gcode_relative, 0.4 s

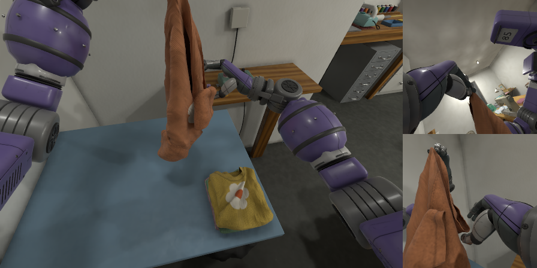R 564 74 276, -23 90 -37, 59 43 68, 45, tips 15 17 124, 21 77 125, 4 76 125, -13 77 121. L 486 104 501, -19 -88 -42, 9 42 -91, 0, tips 12 -48 122, 22 -47 125, 3 -48 126, -13 -47 122. Base. Head 8 48. Camera 152 11 544, 66 9 -74, 14 -99 0

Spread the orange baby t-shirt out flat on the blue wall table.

T1 G91 G1 X5.8 Y-22.2 Z4.5 A-7.8 B6.8 C4.9 S44.7
